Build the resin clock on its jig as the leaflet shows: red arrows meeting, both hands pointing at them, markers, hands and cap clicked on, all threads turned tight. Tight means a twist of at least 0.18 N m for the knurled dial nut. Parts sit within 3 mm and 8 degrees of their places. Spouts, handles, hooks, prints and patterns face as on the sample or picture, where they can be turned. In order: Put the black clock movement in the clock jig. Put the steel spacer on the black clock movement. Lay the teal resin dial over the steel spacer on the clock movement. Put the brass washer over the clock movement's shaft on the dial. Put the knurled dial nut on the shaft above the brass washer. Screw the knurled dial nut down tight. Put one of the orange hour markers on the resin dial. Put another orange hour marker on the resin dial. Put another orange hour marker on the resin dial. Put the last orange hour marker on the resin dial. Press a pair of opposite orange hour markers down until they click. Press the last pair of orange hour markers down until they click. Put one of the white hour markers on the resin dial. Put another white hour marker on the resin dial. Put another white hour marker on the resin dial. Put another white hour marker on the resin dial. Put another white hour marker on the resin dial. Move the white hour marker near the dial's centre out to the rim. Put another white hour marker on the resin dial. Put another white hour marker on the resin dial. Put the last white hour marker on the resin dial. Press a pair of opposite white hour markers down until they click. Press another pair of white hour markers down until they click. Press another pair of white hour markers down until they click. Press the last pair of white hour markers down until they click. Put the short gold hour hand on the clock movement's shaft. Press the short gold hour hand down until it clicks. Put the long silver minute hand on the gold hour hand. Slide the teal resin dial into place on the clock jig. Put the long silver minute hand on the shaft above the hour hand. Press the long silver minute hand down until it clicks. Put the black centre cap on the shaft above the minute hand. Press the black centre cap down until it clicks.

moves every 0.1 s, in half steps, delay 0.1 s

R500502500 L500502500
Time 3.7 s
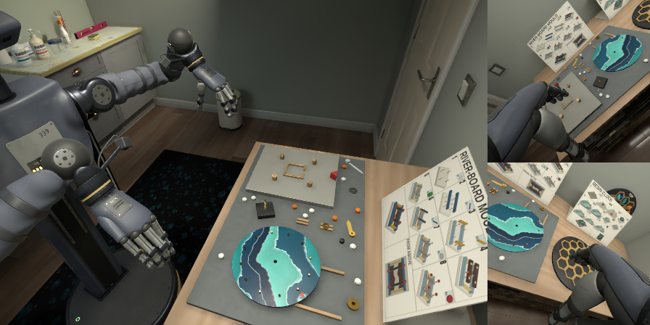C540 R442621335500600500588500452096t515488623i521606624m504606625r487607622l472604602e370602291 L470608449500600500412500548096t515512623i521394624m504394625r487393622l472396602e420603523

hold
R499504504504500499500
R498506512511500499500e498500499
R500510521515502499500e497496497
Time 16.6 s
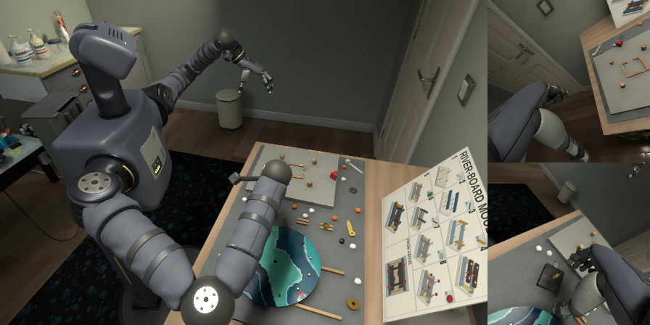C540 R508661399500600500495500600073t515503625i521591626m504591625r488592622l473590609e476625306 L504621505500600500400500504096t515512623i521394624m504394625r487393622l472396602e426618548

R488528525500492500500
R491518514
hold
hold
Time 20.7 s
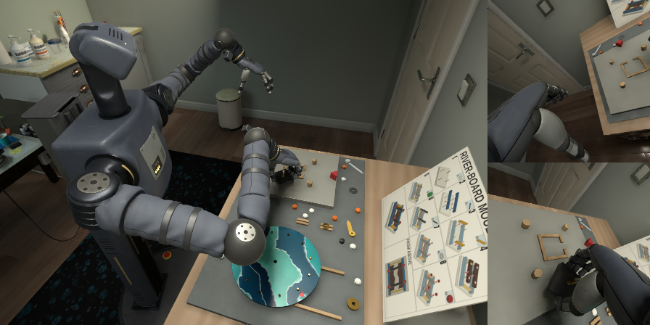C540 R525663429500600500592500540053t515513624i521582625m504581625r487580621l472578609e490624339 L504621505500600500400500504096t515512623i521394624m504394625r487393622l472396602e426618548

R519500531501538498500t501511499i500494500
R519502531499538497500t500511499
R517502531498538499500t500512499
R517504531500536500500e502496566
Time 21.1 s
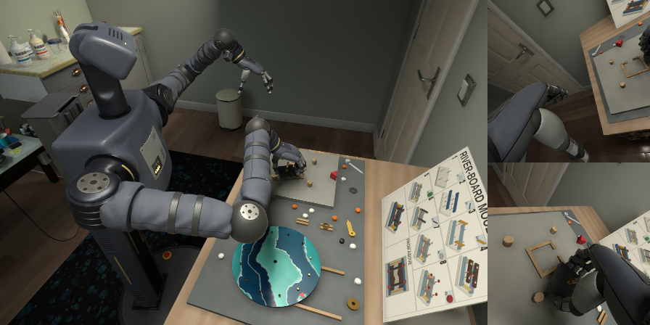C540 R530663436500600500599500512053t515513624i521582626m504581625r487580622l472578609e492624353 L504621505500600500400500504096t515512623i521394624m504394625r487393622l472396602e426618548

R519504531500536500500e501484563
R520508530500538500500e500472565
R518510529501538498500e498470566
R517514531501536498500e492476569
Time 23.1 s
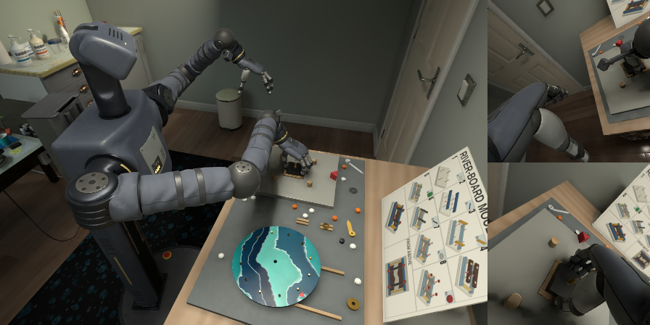C540 R539672449500600500596500472053t515513624i521581626m504581625r487580621l472578609e489620378 L504621505500600500400500504096t515512623i521394624m504394625r487393622l472396602e426618548

hold
hold
Rt500506500i500497500m500498500r500499500
Rt499500500i500499500m500500501r500501500
Rt500499500i500502500m500502500r500502500l500502500
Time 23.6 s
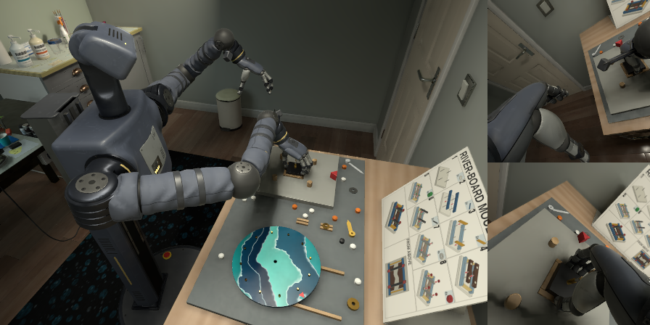C540 R539672449500600500596500472054t515512625i521581626m504581625r487580621l472578609e489620378 L504621505500600500400500504096t515512623i521394624m504394625r487393622l472396602e426618548

Rt500498500i500503500m500503500r500503500l500503500
Rt500497500i500505500m500504499r500504500l500505500
Rt500493500i500508500m500506500r500507500l500510500
Rt500494500i500509500r500506500l500510499
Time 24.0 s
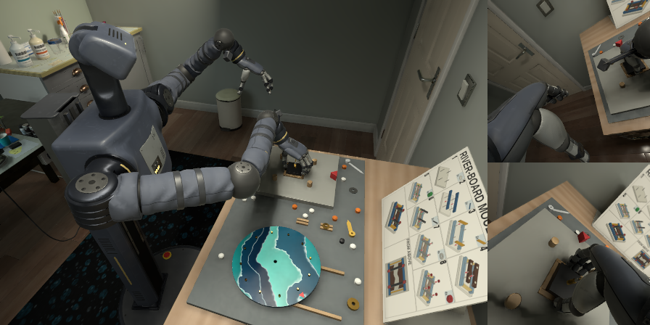C540 R539672449500600500596500472060t515509625i521584626m504585625r487584621l472582609e489620378 L504621505500600500400500504096t515512623i521394624m504394625r487393622l472396602e426618548

Ri500504500
Rt500499500i500499500
Ri500498500
hold
hold
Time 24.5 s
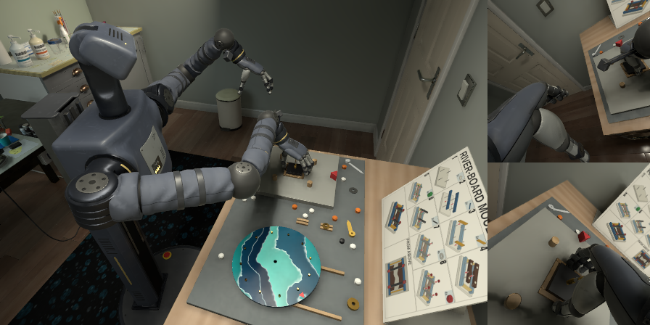C540 R539673449500600500596500472069t515504625i521589626m504589625r487589621l472591608e489620378 L504621505500600500400500504096t515512623i521394624m504394625r487393622l472396602e426618548

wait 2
R496496499
R496484499
R496480499
hold
R498498499
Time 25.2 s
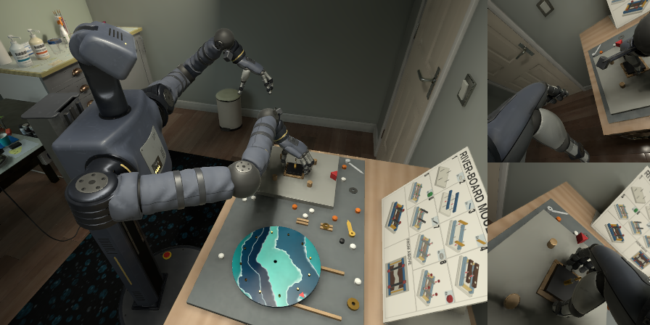C540 R539670449500600500596500472069t515504625i521589626m504589625r487589621l472591608e489619378 L504621505500600500400500504096t515512623i521394624m504394625r487393622l472396602e426618548

hold
hold
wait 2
R494500498
hold
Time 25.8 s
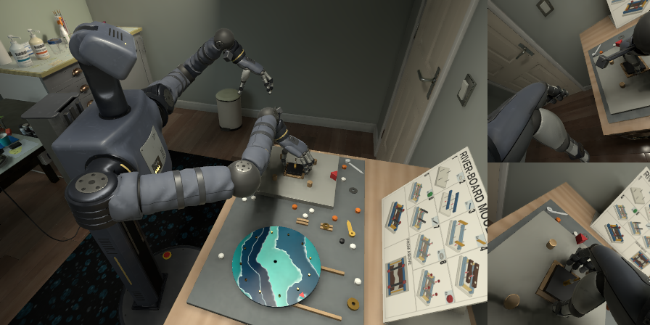C540 R539670449500600500596500472069t515504625i521589626m504589625r487589621l472591608e489619378 L504621505500600500400500504096t515512623i521394624m504394625r487393622l472396602e426618548

R496500499
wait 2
R496498499
Re499506502 L494500500e490468505
Re501510503 Le484462505
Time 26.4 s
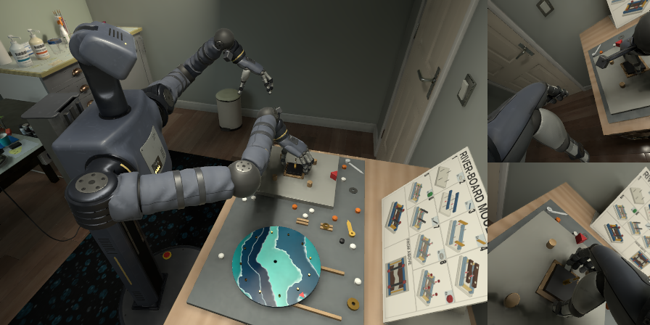C540 R539669449500600500596500472069t515504625i521589626m504589625r487589621l472591608e489619378 L504621505500600500400500504096t515512623i521394624m504394625r487393622l472396602e425617548

Re501514504 L493502502e479458506
R498500499e501516504 Le476456503
R498500499e499516504 Le477458501
R496502499 L493504502
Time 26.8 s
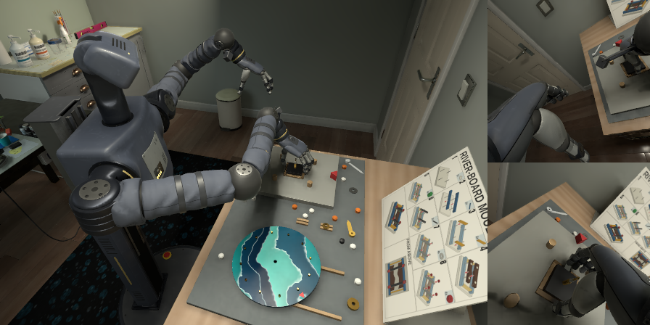C540 R539669449500600500596500472069t515504625i521589626m504589625r487589621l472591608e490621378 L504621505500600500400500504096t515512623i521394624m504394625r487393622l472396602e423614549

R496502499
hold
hold
hold
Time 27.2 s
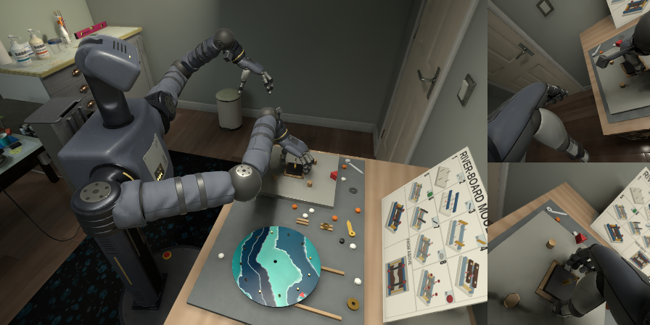C540 R539669449500600500596500472069t515504625i521589626m504589625r487589621l472591608e490622378 L504621505500600500400500504096t515512623i521394624m504394625r487393622l472396602e422614549

R494490487500498500500 L501508490
R488478471500494500500 L512514475
R484472446500484500500e517484428 L527522454500502500500
R480472426500472500500e518482399 L539530437
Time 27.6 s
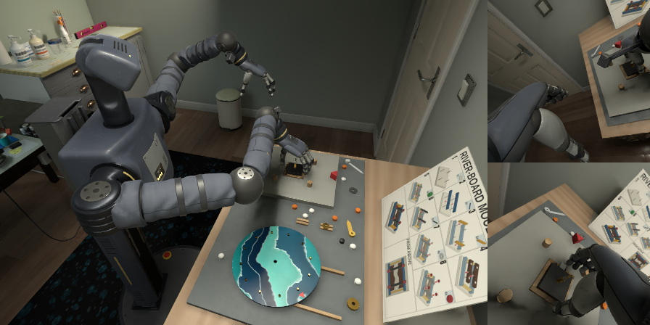C540 R537666444500600500597500477069t515504625i521589626m504589625r487589621l472591608e492620370 L508624500500600500400500504096t515512623i521394624m504394625r487393622l472396602e419599548

R479474415500466500500e512488384 L547536425501504498500
R478478413500464500500e503494381 L549538421501506498500
R475482414500464500500e494496382 L550540424
R474480416500464500500e486496388 L552538424498504499500
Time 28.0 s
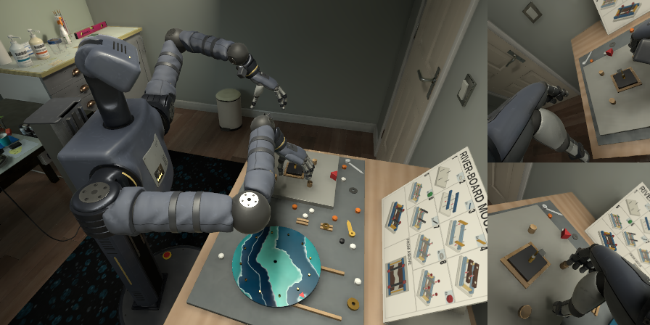C540 R533661427501600500600499500069t515504625i521589626m504589625r487589621l472591608e493618351 L517630486499600501400499507096t515512623i521394624m504394625r487393622l472396602e426581541

R474480416499464502500 L550538422498504499500
R474480416499464502500 L550538422499504497500
R477480415500464500500 L547540425499504497500
R477482415500464500500e455498399 L543542432499504497500e595502453
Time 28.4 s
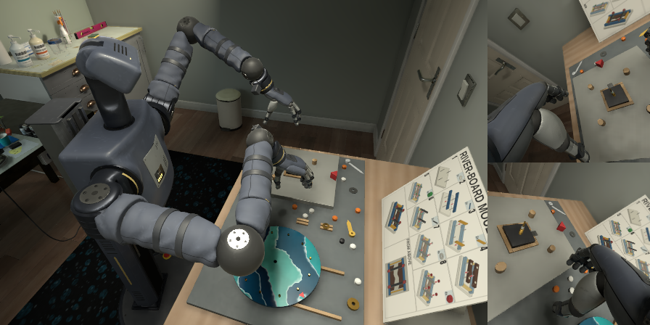C540 R528656407501600500596499529069t515504625i521589626m504589625r487589621l472591608e486617321 L529639469499600501400499510096t515512623i521394624m504394625r487393622l472396602e447567524

R476480417499464502500 L530536451e579528475
R476480419499464502500 L517530472e556534491
R474480418500464500500 L506518489
R473478416500466500500 L499506497
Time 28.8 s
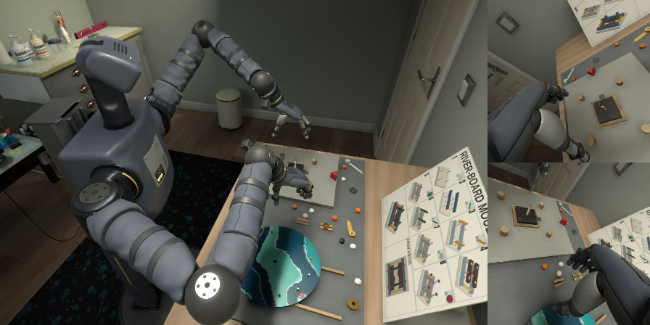C540 R523652389501600500584499553069t515504625i521589626m504589625r487589621l472591608e473616301 L535646461500600500401500511096t515512623i521394624m504394625r487393622l472396602e457571522

R473480414500468500500
R476482417500472500500
R482486433499482502500
R486490453
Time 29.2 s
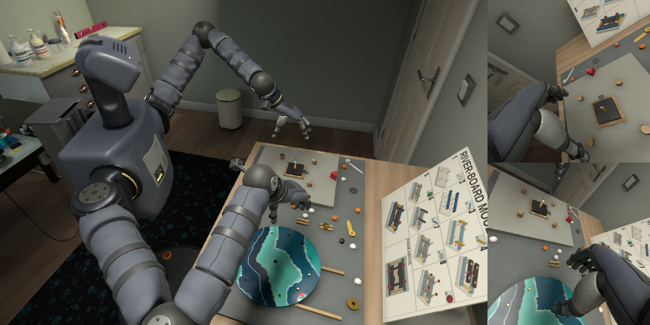C540 R519648372501600501573499569069t515504625i521589626m504589625r487589621l472591608e459617288 L534645461500600500401500511096t515512623i521394624m504394625r487393622l472396602e457571522

R493496477
hold
hold
R497500501
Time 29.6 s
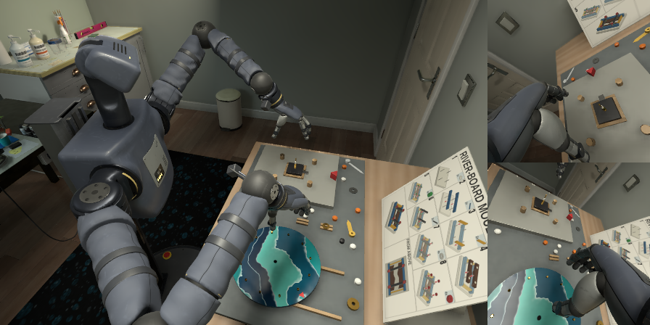C540 R518647369500600500572500569069t515504625i521589626m504589625r487589621l472591608e457617286 L535645461500600500401500511096t515512623i521394624m504394625r487393622l472396602e457571522

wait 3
L496502501
hold
hold
L496500501
hold
B500500503
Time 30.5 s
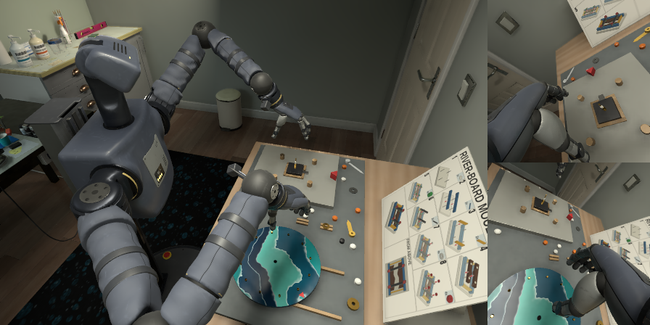C540 R518647369500600500572500569069t515504625i521589626m504589625r487589621l472591608e457617286 L534645461500600500401500511096t515512623i521394624m504394625r487393622l472396602e457571522

B500500511
B500500523
R497502503 L497502503 B500500536
B500500547
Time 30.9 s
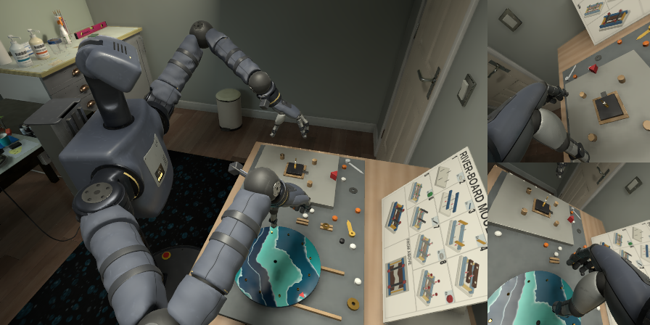C540 R519647373500600500570500571069t515504625i521589626m504589625r487589621l472591608e461617288 L533645465500600500400500508096t515512623i521394624m504394625r487393622l472396602e453571524

L496502505 B500500556
R497500503 B500500564
B500500571
R497500501 L496500501 B500500576
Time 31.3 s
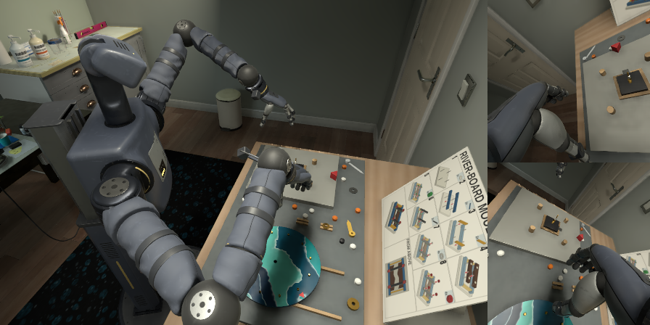C540 R524647397500600500556500583069t515504625i521589626m504589625r487589621l472591608e486617305 L520645490500600500401500489096t515512623i521394624m504394625r487393622l472396602e428571534

B500500578
B500500579
B500500578
B500500575
